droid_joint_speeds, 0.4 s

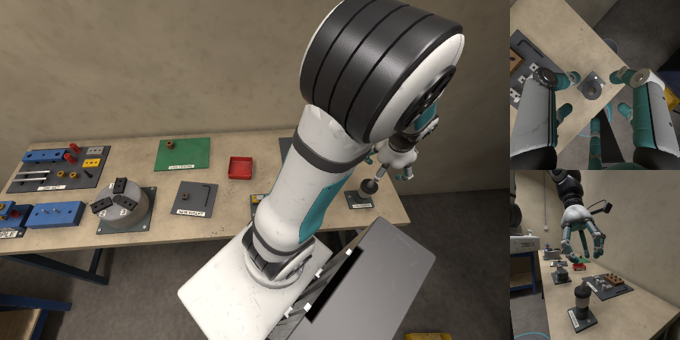R joints 97 5 128 0 27 133, -1 -473 237, -4 -33 -94, -64 73 -23, 81, tips 0 -49 146, 46 -15 146, 29 39 147, -28 39 147, -46 -15 146. Torso joints 767. Camera -10 135 842, 40 -40 -82, -71 -71 0

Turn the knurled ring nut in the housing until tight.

[-0.01, -0.33, 0.33, -0.02, -0.57, 0.04, 0.48, 0.000, 0.000, 0.000, 0.000, 0.000, 0.000, 0.000, 0.000, 0.000, 0.000, 0.000, 0.000, 0.000, 0.000, 0.000, 0.000]
